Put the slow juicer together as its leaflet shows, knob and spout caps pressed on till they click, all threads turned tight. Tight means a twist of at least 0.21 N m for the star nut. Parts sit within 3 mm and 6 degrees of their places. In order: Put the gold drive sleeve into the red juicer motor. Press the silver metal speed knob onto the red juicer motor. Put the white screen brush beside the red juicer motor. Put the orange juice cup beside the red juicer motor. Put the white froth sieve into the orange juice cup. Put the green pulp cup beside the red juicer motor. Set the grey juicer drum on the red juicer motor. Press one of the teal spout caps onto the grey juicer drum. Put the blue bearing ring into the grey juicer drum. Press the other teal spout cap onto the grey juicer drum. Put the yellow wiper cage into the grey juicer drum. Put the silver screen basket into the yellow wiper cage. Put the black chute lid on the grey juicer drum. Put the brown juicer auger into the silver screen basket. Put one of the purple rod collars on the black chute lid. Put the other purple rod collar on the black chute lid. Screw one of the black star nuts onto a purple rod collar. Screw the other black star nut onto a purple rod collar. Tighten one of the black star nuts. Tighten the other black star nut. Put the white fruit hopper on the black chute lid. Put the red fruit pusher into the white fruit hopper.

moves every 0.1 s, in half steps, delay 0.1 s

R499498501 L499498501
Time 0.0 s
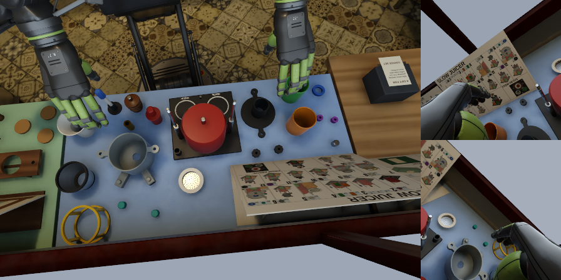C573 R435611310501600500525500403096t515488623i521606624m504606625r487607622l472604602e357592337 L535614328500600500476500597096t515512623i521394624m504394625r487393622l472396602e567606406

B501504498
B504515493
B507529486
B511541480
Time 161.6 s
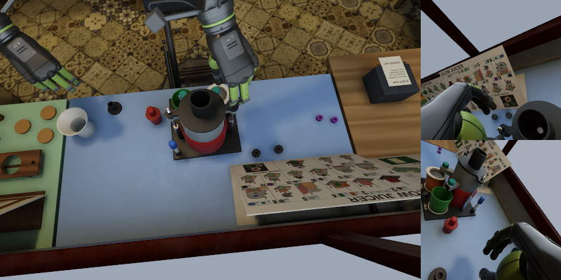C573 R404625330500600499574499432021t515529624i524565625m506565625r490540566l479539559e345603404 L509611314499600499445500584042t515482625i524425626m507425626r490460566l479461559e562554371

L598544515500504500500t501488498i500506499m500505498r500499498l500500498
L595548515500504500500t500499500i500501500m500501500r500500501l500501500
L597554513500504500500i500499500m500499500r500500501
L595556512500504500500t499506501r500500501l500500501e570544545
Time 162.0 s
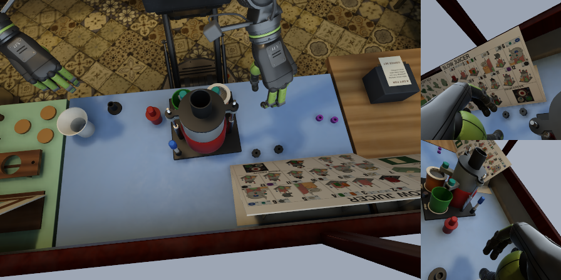C573 R404625330500600499574499432021t515529624i524565625m506565625r490540566l479539559e345603404 L530621316499600499448500585032t516475624i524428625m507428625r490460565l479461559e581561378

L595556512500504500500e563542550
L594556513500504497500
L594556513500504497500
L594556513500504500500
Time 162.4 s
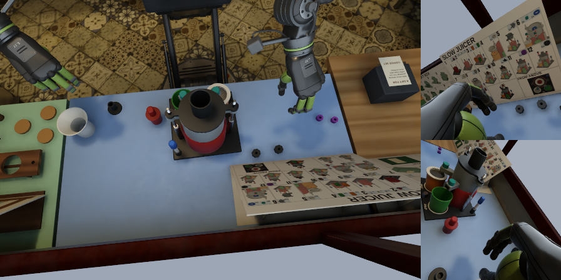C573 R404625330500600499574499432021t515529624i524565625m506565625r490540566l479539559e345603404 L551634319500600500451500587039t515480624i524427625m507426625r490460566l479461559e595571389

L594556513500504500500
L595558512500504500500
L595558512
L590560512499504499500
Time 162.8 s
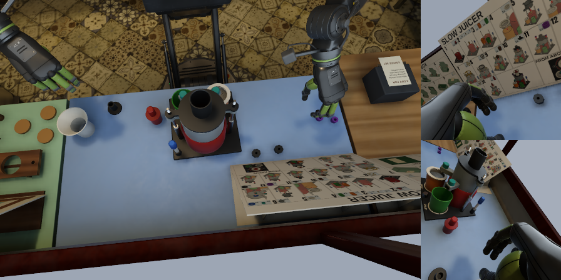C573 R404625330500600499574499432021t515529624i524565625m506565625r490540566l479539559e345603404 L571646321499600500454499589039t515480624i524427625m507426625r490460566l479461559e606584402

L585566511499504499500e520556549
L585570511500504500500
L584570512500504500500
L581568510
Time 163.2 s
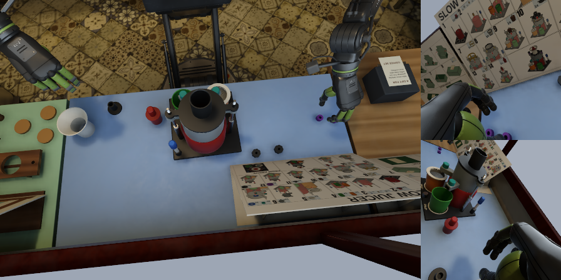C573 R404625330500600499574499432021t515529624i524565625m506565625r490540566l479539559e345603404 L590661323499600500457499590039t515480624i524427625m507426625r490460566l479461559e611595413

L575566510499502499500
L560550509499504499500
L541534505
L521516503
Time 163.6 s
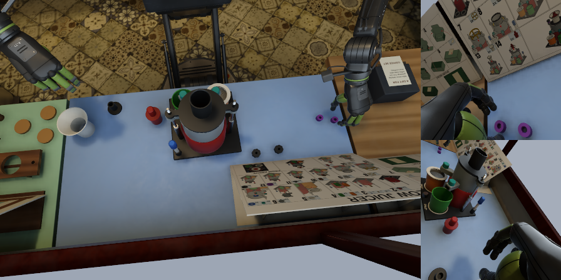C573 R404625330500600499574499432021t515529624i524565625m506565625r490540566l479539559e345603404 L605674325500600500459500591039t515480624i524427625m507426625r490460566l479461559e611599418

hold
hold
hold
hold
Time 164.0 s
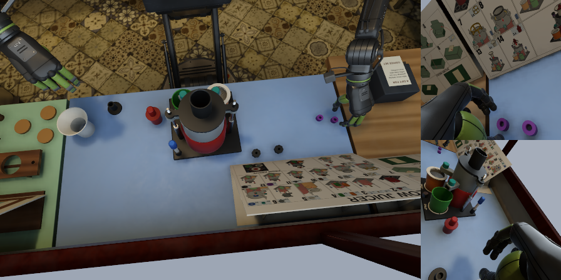C573 R404625330500600499574499432021t515529624i524565625m506565625r490540566l479539559e345603404 L607676325500600500459500591039t515480624i524427625m507426625r490460566l479461559e611600418

hold
L497500497
hold
hold
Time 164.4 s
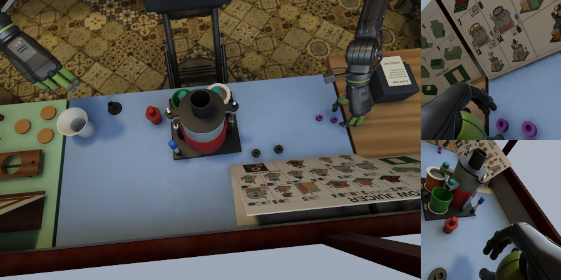C573 R404625330500600499574499432021t515529624i524565625m506565625r490540566l479539559e345603404 L606676325500600500459500591039t515480624i524427625m507426625r490460566l479461559e611600418

hold
L499512501t500494500i500505500m500505500
L497528500
L500530500t500494500m500505500
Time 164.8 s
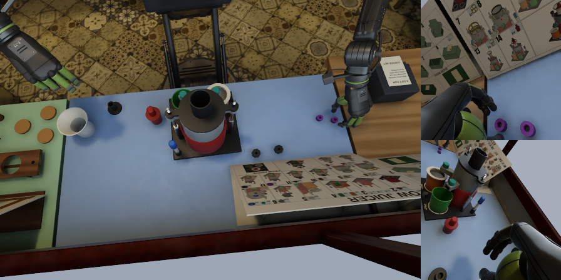C573 R404625330500600499574499432021t515529624i524565625m506565625r490540566l479539559e345603404 L606678325500600500459500591034t515478624i524429625m507428625r490460566l479461559e611600417

L500522500t500495500i500505500m500505500
L499512501t500496500m500505500
Lt500496500i500505500m500505500
L500498500t500496500i500505500m500505500
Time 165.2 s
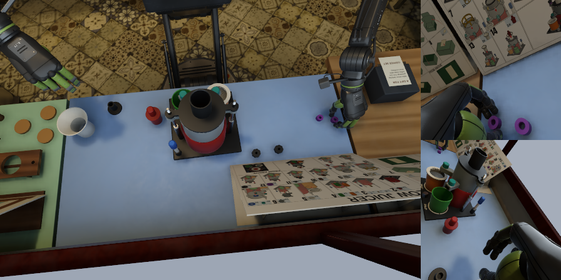C573 R404625330500600499574499432021t515529624i524565625m506565625r490540566l479539559e345603404 L606682324500600500459500591022t515472625i524435625m507435625r490460566l479461559e611601415

Lt500496500i500505500m500505500
Lt500495500i500505500m500505500
Lt500499500i500501500m500501500
Lt500492498i499503499m500503499r500500499
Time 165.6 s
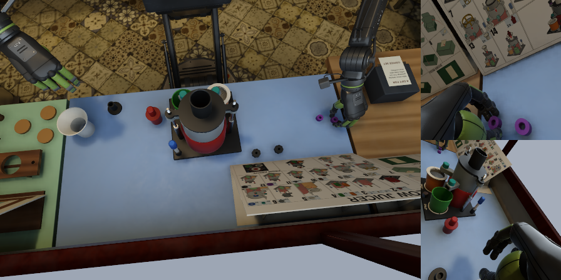C573 R404625330500600499574499432021t515529624i524565625m506565625r490540566l479539559e345603404 L606682324500600500459500591016t515470625i524439626m507439626r490460566l479461559e611601415

Lt501486495i499505498m499505497r500500497l500500497
Lt502481493i499508497m499508496
Lt502483494i499508497r500500497l501500497
L499496501t501484495i498509497m500510496r500500497l501499498
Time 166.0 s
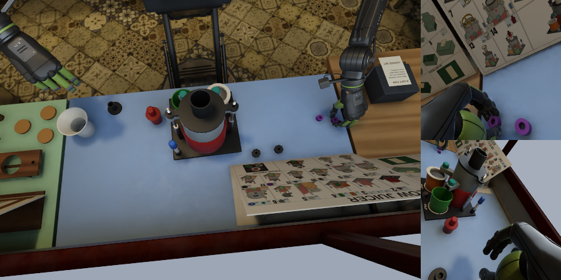C573 R404625330500600499574499432021t515529624i524565625m506565625r490540566l479539559e345603404 L606682324500600500459500591012t516466624i524439625m506438625r490460563l479461557e611601415

L496488502r500500497l501499498
L490474499500502500500r500500497l500500498
L470454497500506500500r500500497l500500498
L450438495500510500500
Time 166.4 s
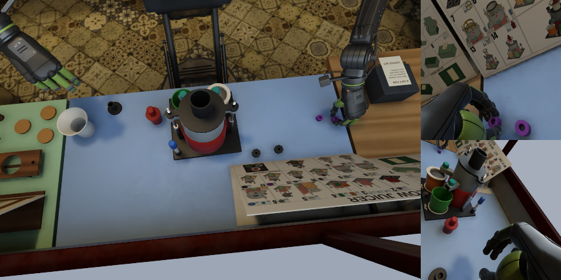C573 R404625330500600499574499432021t515529624i524565625m506565625r490540566l479539559e345603404 L604679324500600500460500592012t516467624i523441625m506439625r490460560l479460554e611600416

L433426493500512500500i499507498r500499497l500499498
L426424492500514500500
L423424492500514500500
L420426492500514500500t500484495r499499499l500499499
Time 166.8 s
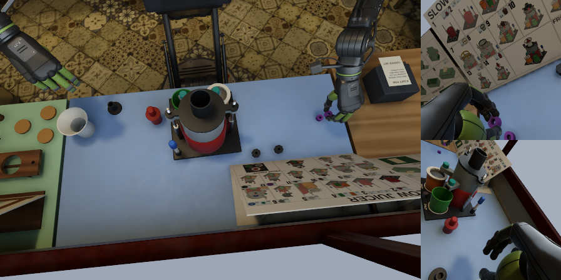C573 R404625330500600499574499432021t515529624i524565625m506565625r490540566l479539559e345603404 L590663323500600499469501595012t516467624i524441625m506439625r491459557l479459552e611598416

L416430490500514500500
L413436491501514501500
L413440491501514501500i499506498r500499499e487466458
L413440491500514500500e483462454
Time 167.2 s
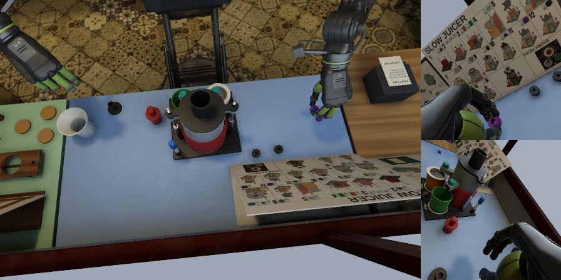C573 R404625330500600499574499432021t515529624i524565625m506565625r490540566l479539559e345603404 L571649321500600499479500598012t516467624i524441625m506439625r490458557l478458551e610594410

L410438491500514500500e480462451
L410438491499514501500e475462450
L410438491499514501500e471460449
L412440492500514500500e467458447
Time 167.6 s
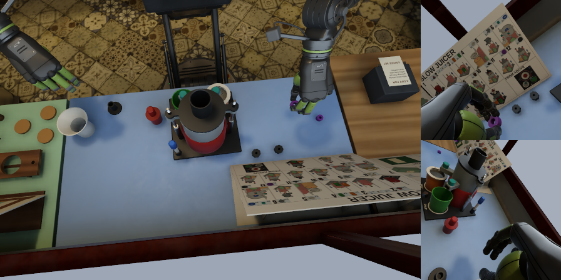C573 R404625330500600499574499432021t515529624i524565625m506565625r490540566l479539559e345603404 L552636319500600499489501599012t516466624i524441625m506439625r490458556l478458551e605585400

L410442491500516500500e461456448
L408446491500516500500
L405452491499514501500
L405460491499514501500
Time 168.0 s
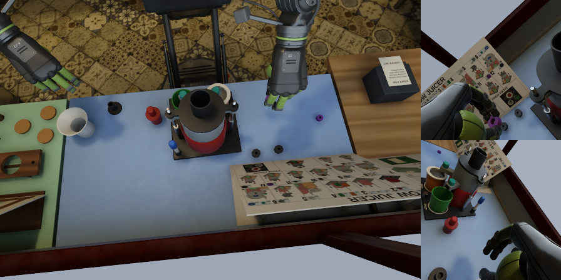C573 R404625330500600499574499432021t515529624i524565625m506565625r490540566l479539559e345603404 L532624316500600499500501600011t516466624i524441625m506439625r490458556l478458551e597576388

L410470491501512501500e446468450
L423480492500510500500e450472459
L450492498499508501500
L477504501
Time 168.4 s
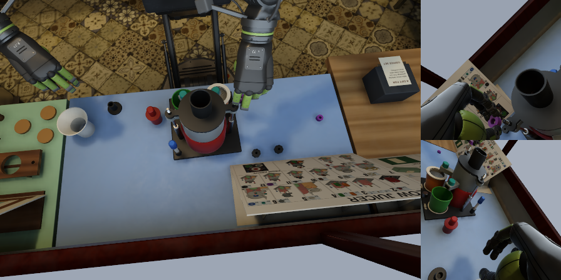C573 R404625330500600499574499432021t515529624i524565625m506565625r490540566l479539559e345603404 L513618314500600499509501600011t516466624i524442625m506439625r490458556l478458551e585569377

L496506502t499485495m500511495r500499500
hold
hold
hold
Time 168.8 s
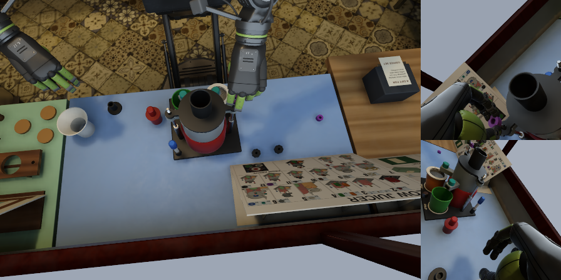C573 R404625330500600499574499432021t515529624i524565625m506565625r490540566l479539559e345603404 L512619314499600499510501600011t515466624i524442625m507439625r490457556l478458551e584569376

hold
hold
hold
L506498503
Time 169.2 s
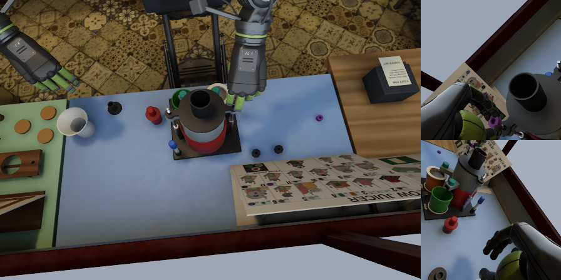C573 R404625330500600499574499432021t515529624i524565625m506565625r490540566l479539559e345603404 L512619314499600499510501600011t515466624i524442625m507439625r490457556l478458551e584569376

hold
hold
hold
L502500504499500499500
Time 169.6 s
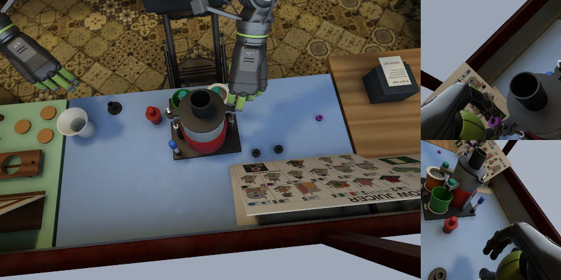C573 R404625330500600499574499432021t515529624i524565625m506565625r490540566l479539559e345603404 L512619314499600499510501600011t515466624i524442625m507439625r490457556l478458551e584569376

L503504506500500497500
L503508506501500496500
L503510506500500497500
L502510504
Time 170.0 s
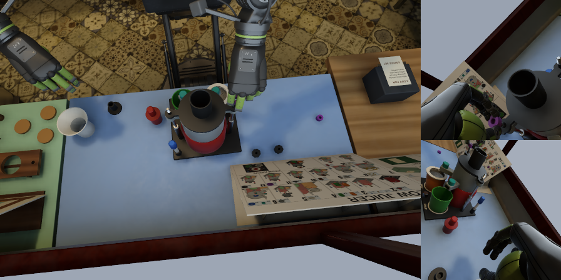C573 R404625330500600499574499432021t515529624i524565625m506565625r490540566l479539559e345603404 L512621315502600499510501600011t515466624i524442625m507439625r490457556l478458551e583569375

L503510503
L503510503
L501510501
L501510501
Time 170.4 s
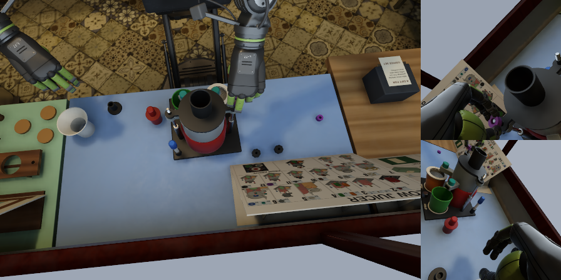C573 R404625330500600499574499432021t515529624i524565625m506565625r490540566l479539559e345603404 L512623315502600498510501600011t515466624i524442625m507439625r490457556l478458551e584570375

L501510501
L503508503
L503508503
L503510503
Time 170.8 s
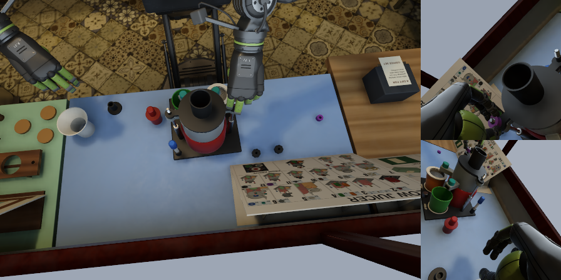C573 R404625330500600499574499432021t515529624i524565625m506565625r490540566l479539559e345603404 L512626315502600498510502600012t515467624i524441625m507439625r490457556l478458551e584572374

L503510503
L503506503
L503502503
hold
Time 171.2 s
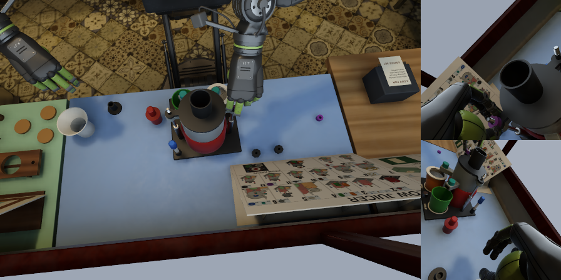C573 R404625330500600499574499432021t515529624i524565625m506565625r490540566l479539559e345603404 L512628315502600498510501600012t515467624i524440625m507439625r490457556l478458551e584573374

hold
Lt500491497i499504499m499507497
L503498503500498500500t500498500i500501500m500501500
Lt500502500i500498500m500498500
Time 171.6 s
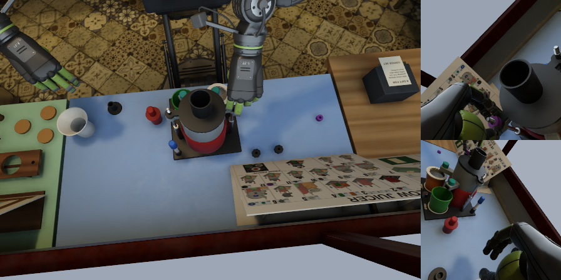C573 R404625330500600499574499432021t515529624i524565625m506565625r490540566l479539559e345603404 L512628315502600498510501600013t515467624i525440625m506439625r490457556l478458551e584573374

L503496503t500504500i500496500m501496500
L503484503t500508500i500492500m500492500r500501501l500501501
L501468501500502500500t500512499i500487499m500487499r500500503l500502504
L503448503t500509500i499489500m499491500r500501504l500501503e498474511
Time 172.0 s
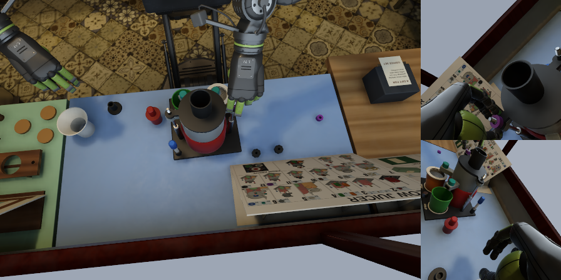C573 R404625330500600499574499432021t515529624i524565625m506565625r490540566l479539559e345603404 L513626315502600499509501600025t515473624i525434626m507432626r490457557l478459552e584572374

L507438504i499494500m500496500r500501503l501501505e501470517
L526460507i499500500r500503504l501501504
L548496509m500501500r500502504l501501504
L568530512i500501500
